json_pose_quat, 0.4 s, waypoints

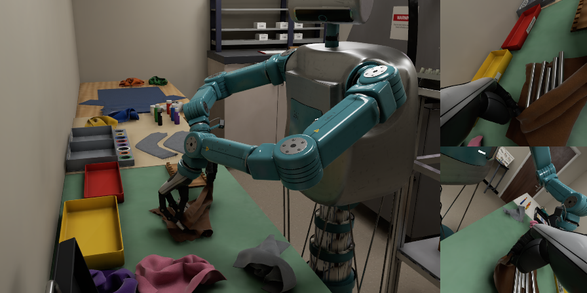R 391 -89 87, 0 6 -100, 1 100 6, 0, tips 9 50 119, 18 53 124, 5 56 125. L 520 58 48, -15 8 -98, -87 47 17, 0, tips 10 -52 120, 20 -38 119, 3 -56 127. Base. Camera 712 1114 589, -27 -91 -31, -96 28 0
{"right": {"position": [0.391, -0.089, 0.087], "rotation": [0.001, -0.003, -1.000, -0.028], "gripper": 0.000, "thumb": [0.009, 0.050, 0.119], "index": [0.018, 0.053, 0.124], "middle": [0.005, 0.056, 0.125]}, "left": {"position": [0.520, 0.058, 0.048], "rotation": [0.044, 0.510, -0.856, -0.075], "gripper": 0.000, "thumb": [0.010, -0.052, 0.120], "index": [0.020, -0.038, 0.119], "middle": [0.003, -0.056, 0.127]}, "base": [0.000, 0.000, 0.000]}

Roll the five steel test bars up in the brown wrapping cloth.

{"right": {"position": [0.389, -0.090, 0.086], "thumb": [0.018, 0.068, 0.110], "index": [0.020, 0.037, 0.116], "middle": [0.005, 0.047, 0.120]}, "left": {"position": [0.507, 0.061, 0.057], "rotation": [0.036, 0.499, -0.863, -0.065], "thumb": [0.018, -0.070, 0.110], "index": [0.019, -0.033, 0.116], "middle": [0.005, -0.043, 0.120]}}
